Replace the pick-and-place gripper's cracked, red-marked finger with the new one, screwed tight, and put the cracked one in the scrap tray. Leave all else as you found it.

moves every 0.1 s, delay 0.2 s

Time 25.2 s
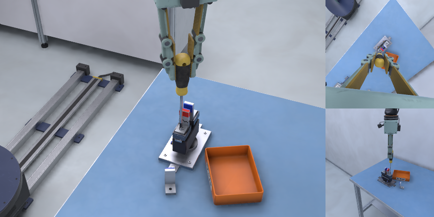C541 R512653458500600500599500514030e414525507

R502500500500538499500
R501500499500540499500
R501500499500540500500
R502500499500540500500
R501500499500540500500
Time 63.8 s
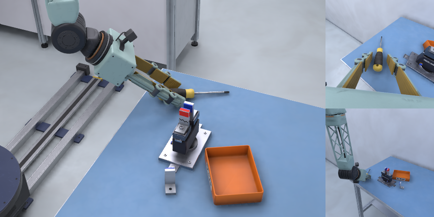C541 R509713512576564509512500401060e430542510

R500474500497496497500
R500466499495494496500
R500461496492489495500
R501463490489483493474
R502469482484475491500
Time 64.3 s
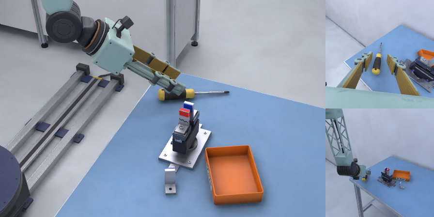C541 R509701512578561511519493402060e425534511

R502472476478468489500
R502476473475464487500
R502478472473462486500
R501481472471462486500
R501483473470462486500
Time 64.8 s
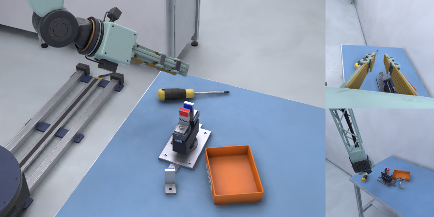C541 R510685501578555530559452436034e411527498

R501485474470462486500
R501488475471463487500
R501490476471464488500
R501492477470464488500
R502495477470463489500
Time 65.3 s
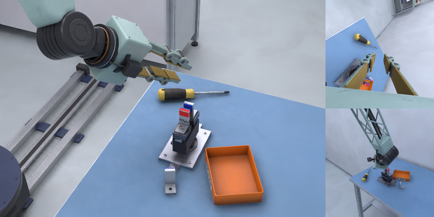C541 R510676487563561549559422521034e404528486

R502497477470462491500
R502500478470462493500
R502502479470462494500
R502504479471461495500
R502504478472460497500
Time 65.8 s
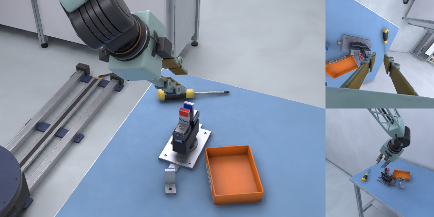C541 R511674474538579548503447585034e406530486

R502505479472459500500
R502505479472459502500
R502505479473459504500
R502505479475460505500
R502504485480469505500
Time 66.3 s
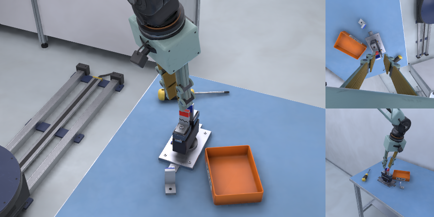C541 R511676461512597523434491574034e414533493

R501503491486480505500
R501501497491490503500
R501501501
hold
hold
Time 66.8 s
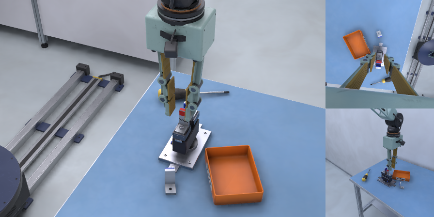C541 R512678454500600501409500540034e420535500

hold
hold
R500505500
R500511501
R500518501
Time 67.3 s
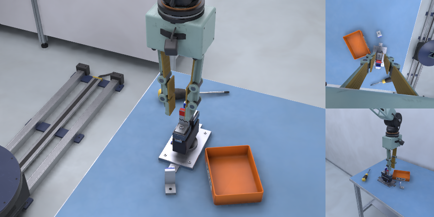C541 R512678454500600500409500541034e420534501

R500522501
R500523500
R500521500
R500514500500500500500
R500507500
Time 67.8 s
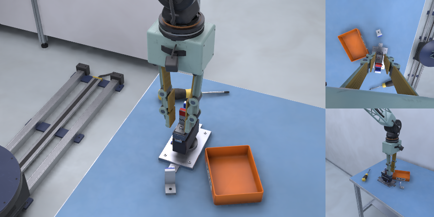C541 R512688455500600500409500541034e423539500

hold
hold
hold
R500500500500500500466
hold
R500501500
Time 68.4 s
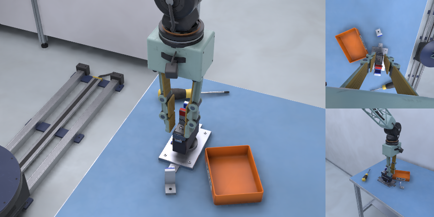C541 R512691455500600500409500541034e424541499

hold
hold
hold
hold
hold
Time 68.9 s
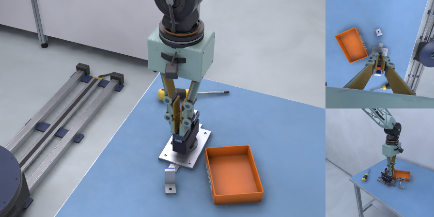C541 R512691455500600500409500541009e424541499

R500498500
R500495500
R500490500
R500486499500499500500
R499482495500497500500
R498481490500495500500
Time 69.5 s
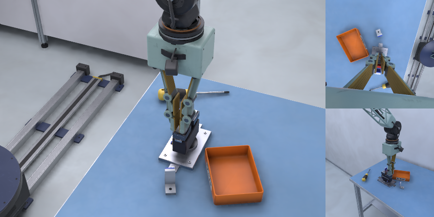C541 R512689455500600500409500541009e424540500

R496487482501491500500
R495497474501488501500
R494506469500487501500
R494511468500486500500
R494515470499486499500
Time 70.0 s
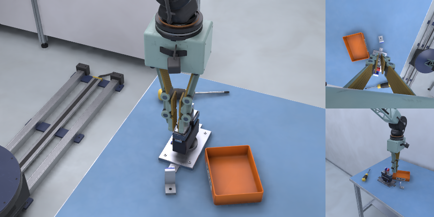C541 R510682445499600501403499526009e421538496

R494521472499487499500
R495524475499488499500
R496524477499490500500
R497519484499493500500
R498512491499496499500
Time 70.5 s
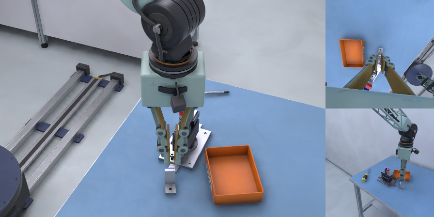C541 R506693430499600501400499501009e421547486

R499505496498498499500
hold
hold
hold
hold
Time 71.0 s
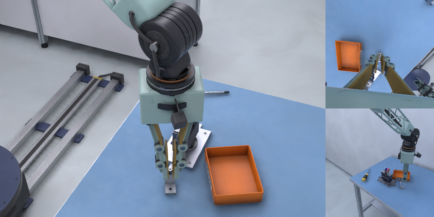C541 R506697426500600500400500495009e422551482

R500505500
R500511500
R500518500
R500521500
R501522500
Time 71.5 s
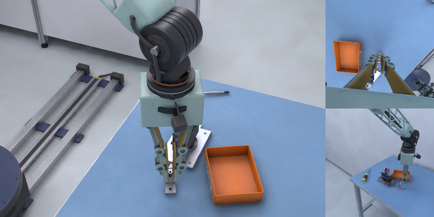C541 R506701426500600500400500495009e423552482

R500520500
R500513500
R500508500
R500506500
R500505500
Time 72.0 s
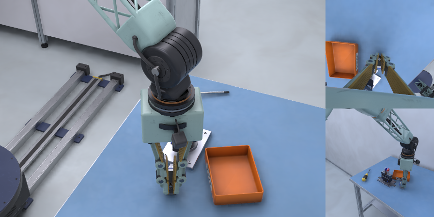C541 R506710426500600500400500495009e425558480

hold
hold
hold
R500500500500500500527
hold
hold
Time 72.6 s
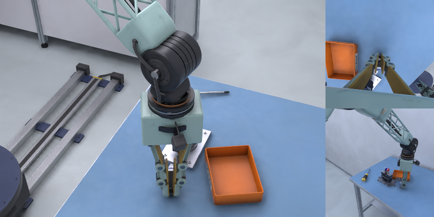C541 R506712426500600500400500495009e426559480

hold
hold
hold
R500496500
R500490500
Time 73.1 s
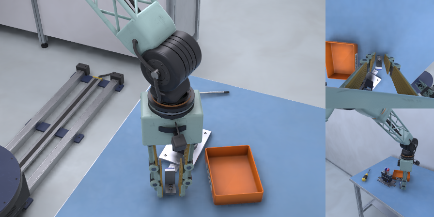C541 R506712426500600500400500495036e426559480

R500479500500501500500
R500467500
R500458504500502500500
R502455509500504500500
R504458518501507501508
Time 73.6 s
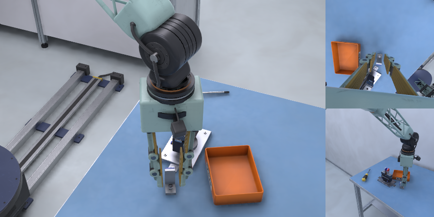C541 R506700426500600499400500497036e423554481

R506462527501510501500
R508468535501513501500
R510472541501515501500
R511479544501516501500
R511483545501517501500
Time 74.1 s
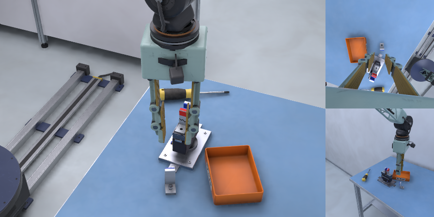C541 R509680440501600500401501515044e419540492

R509488538501515501500
R506493527501510501500
R503498515501506500500
R502500506
hold
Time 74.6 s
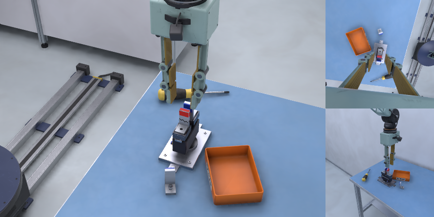C541 R514673459500600499408501540044e420532505

hold
hold
hold
R500505500
R500511500
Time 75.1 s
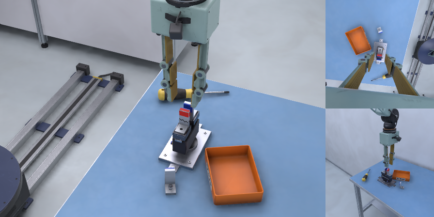C541 R514672460500600500409500541044e420532505

R500519500
R500524500
R500526500
R500523500500500500500
R500515500
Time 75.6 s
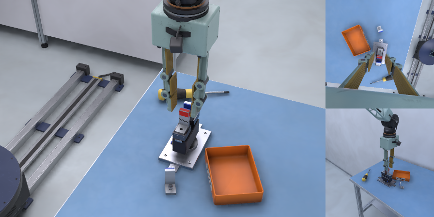C541 R514681460500600500409500541044e422535504

R500509500
hold
hold
hold
R500500500500500500460
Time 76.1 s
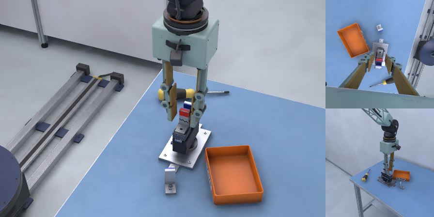C541 R514688460500600500409500541044e425539503

R500500500500500500460
R500500500500500500460
R500500500
hold
hold
R500500500500500500463
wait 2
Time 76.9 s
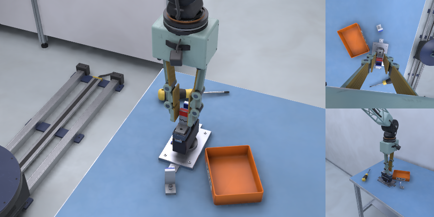C541 R514687460500600500409500541023e425539503

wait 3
R500497500
R501494499
R505489496
R512487490
R522494482
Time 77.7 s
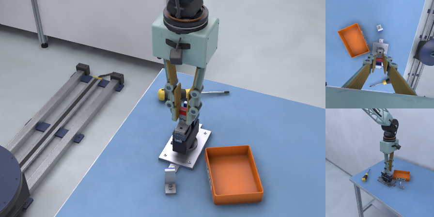C541 R514686460500600500409500541022e424538503

R531503475501500501500
R536513470
R537518469
R536522471
R533523473498500497500
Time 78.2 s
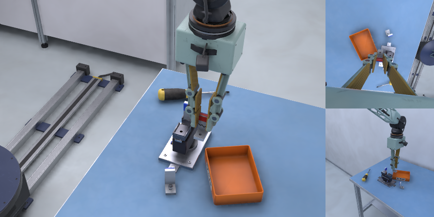C541 R527684449497600502409497541022e432553497

R524519480
R515513488498500497500
R508506494
R503502498
hold
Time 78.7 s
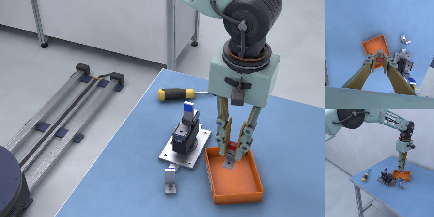C541 R541694437498600501409498541022e441579489

hold
R500509500
R500518500
R500526500
R500526500
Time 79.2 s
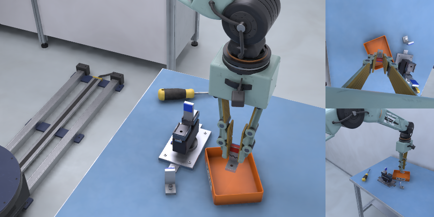C541 R542695437500600500409500541022e441578489

R500519500
R500511500
R500503500
R500501500500500499523
R500500500
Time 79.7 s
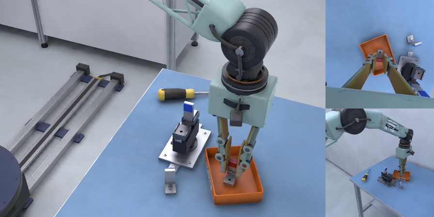C541 R542707437500600500409499541022e443584488

hold
hold
hold
hold
hold
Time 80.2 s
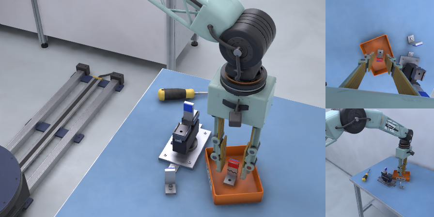C541 R542707437500600500409500541046e443583488

hold
R500493500
R499486500
R496477499500498500500
R490473498500495501500
R478475497500491501497
R467482496500488501500
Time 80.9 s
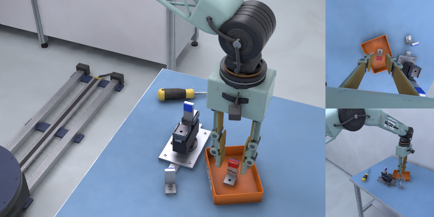C541 R541702437501600500408500540046e441579489

R457491494501485501500
R451495493501483501500
R449498492500483501500
R452498493500484501500
R464499495501488501500
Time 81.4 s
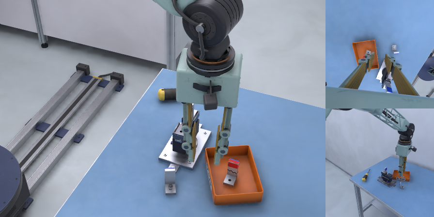C541 R522694434501600500401501516043e430557488

R478499497501492502500
R491500498
R497501499500499502500
hold
hold
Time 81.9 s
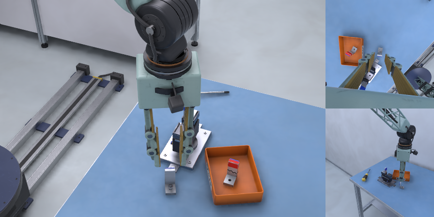C541 R505693432501600500400501496043e420545486

hold
hold
hold
R501505500
R501511500500501500500
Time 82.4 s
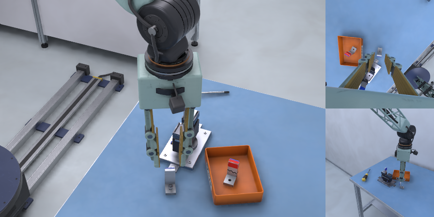C541 R505693432500600500400500496043e421546486

R500520500
R500524500
R500525500
R500522500
R500515500
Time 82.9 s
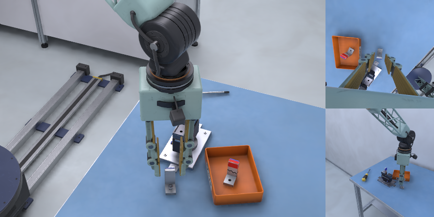C541 R506702432500600500400500497043e423550485

R500508500
hold
R500501500
hold
R500500500500501500460
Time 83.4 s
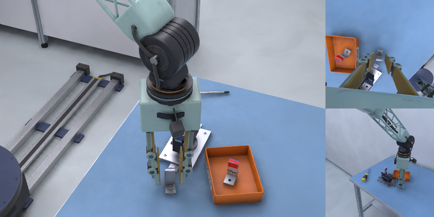C541 R505708432500600500400500497043e425554484

R500500500500501500460
R500500500500500500460
R500500500500499500462
hold
hold
hold
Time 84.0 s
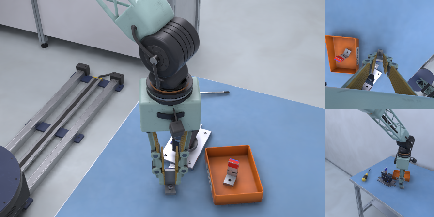C541 R505708432500600500400500497023e425554484

hold
R500497500
R500492500
R500480501500502500500
R501469504500503500500
R504462512500506500500
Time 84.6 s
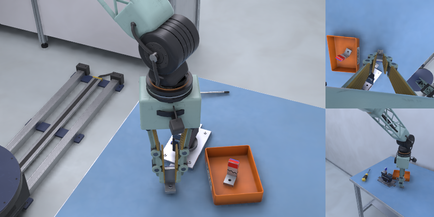C541 R505706432500600500400500497022e424553484

R506464520501510501500
R509470531501514502500
R512476539501517501500
R513483543500519501500
R512487541501518501500
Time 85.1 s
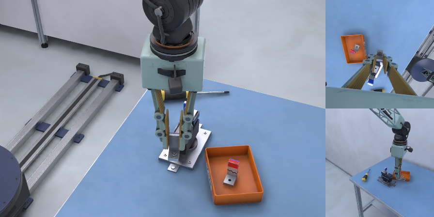C541 R509688443501600500401501516022e421542492

R510491531501513500500
R506495519501508500500
R502498508502504500500
hold
R500500499
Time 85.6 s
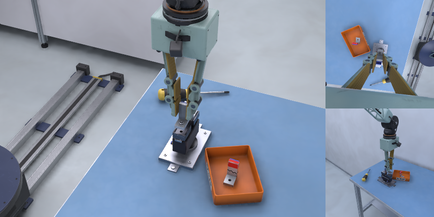C541 R514682460500600499409500541022e423536504

hold
hold
hold
R500503501
R500507502
R501510501
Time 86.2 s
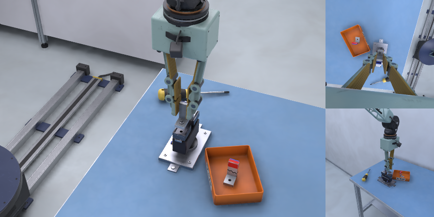C541 R514682459500600500409500541022e423537503

R501510501
R500509500
R500506500
R500503499
R499502499
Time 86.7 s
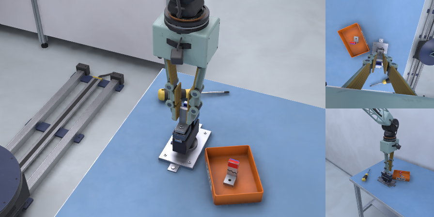C541 R514687460500600501409499541022e425539503

hold
hold
R500501500500500500500
hold
R500501500500500500523
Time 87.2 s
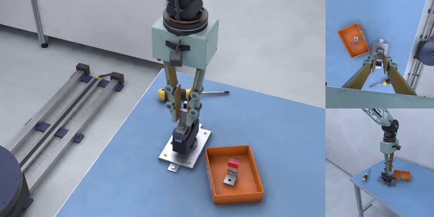C541 R514688460500600500409500541022e424539503

hold
hold
hold
R500500500
hold
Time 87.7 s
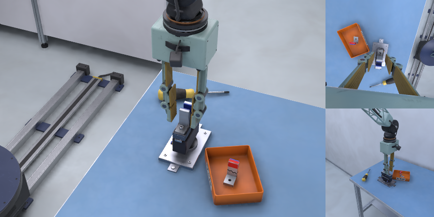C541 R514688460500600500409500541046e425539503

R500499500
R500493500500502499500
R500486500501504498500
R500476502504509496500
R500470505507516494514
R499471511513527493500
R498479517520536493500
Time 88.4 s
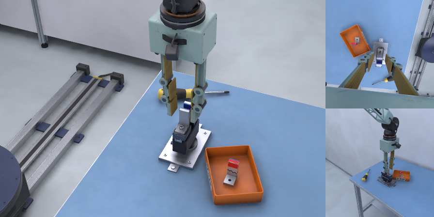C541 R514682460504600502412502547046e421535503

R498489520525540495500
R497494523529542497500
R498496523530543499500
R497497522531543500500
R497498523532542502500
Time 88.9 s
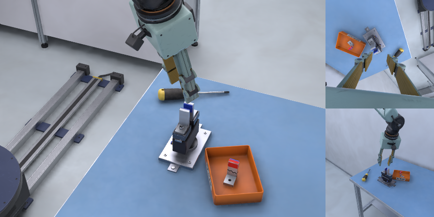C541 R513672470523594527460484590060e410526497

R497500522533542504500
R498503522533541506500
R498506522533540508500
R498510522533539509500
R497512522533539510500
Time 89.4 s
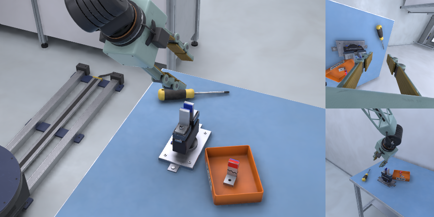C541 R512672482549575545534436569060e403524491

R497515522533539511500
R497519523533538512500
R497523523532538513500
R497525523531538514500
R497527524530537513500
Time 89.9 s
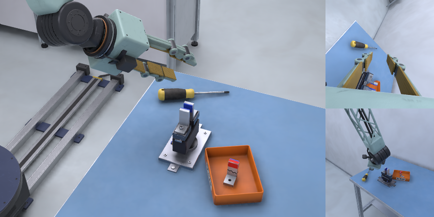C541 R511679494569560540570431482060e405525492

R497529524528537513500
R497529523526537513500
R497527523524535512500
R498523518518528509500
R498516513511519506500
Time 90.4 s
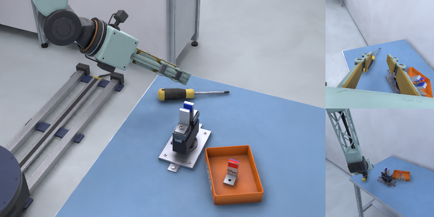C541 R510694507577560521540478411060e416529503

R499508507505510503500
hold
hold
hold
hold
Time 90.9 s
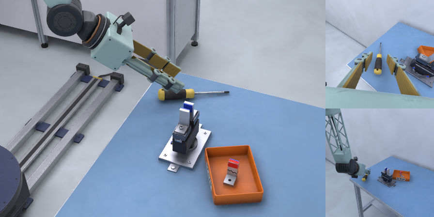C541 R509701513577564509511501401060e423531513

R500507500
R500514500
R500522500
R499525500
R500520500500500500500
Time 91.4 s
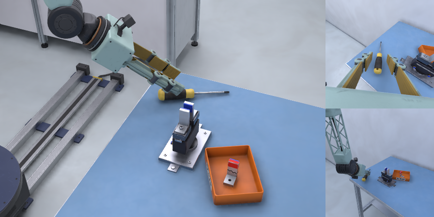C541 R509704513576564509512500401060e425534513

R500513500
hold
R500502500
hold
R500500500500500500460
